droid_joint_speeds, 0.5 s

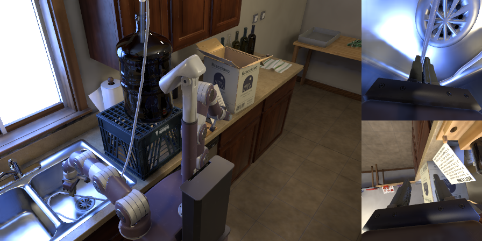R joints 76 -8 21 132 0 -19 0, 164 -588 1103, 20 -78 -59, 97 25 0, 54. L joints -3 79 2 53 -8 37 38, 633 182 773, 16 8 -98, -48 88 -1, 9. Torso joints 712. Base. Camera -533 581 2012, 54 -61 -57, -75 -66 -1

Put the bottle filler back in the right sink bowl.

[-0.01, 0.00, 0.00, 0.00, 0.02, 0.00, -0.01, 0.43, 0.00, 0.12, -0.02, -0.11, 0.00, 0.02, 0.00, 1.00, 0.000, 0.000, 0.000, 0.000]
